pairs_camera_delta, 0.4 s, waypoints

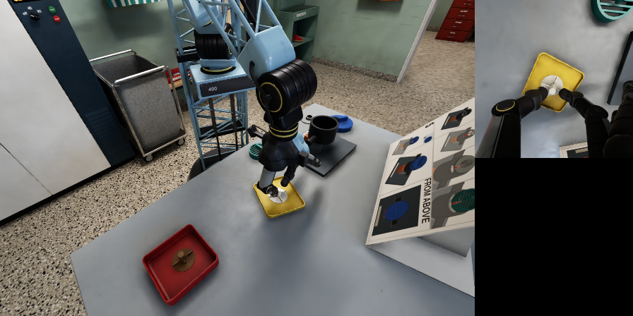R 114 72 588, 9 71 70, 74 -51 43, 20, tips 0 -24 176, 30 123 158, 0 20 178, -30 124 158. Camera 505, -6 -74 -67

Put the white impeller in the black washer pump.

position x=+0 y=+5 z=+5 rotation rx=-0.1 ry=+0.0 rz=+0.0 grip=-1 thumb thumb_x=+0 thumb_y=+2 thumb_z=+0 index index_x=+0 index_y=+1 index_z=-1 middle middle_x=+0 middle_y=-1 middle_z=+0 ring ring_x=+0 ring_y=+1 ring_z=-1
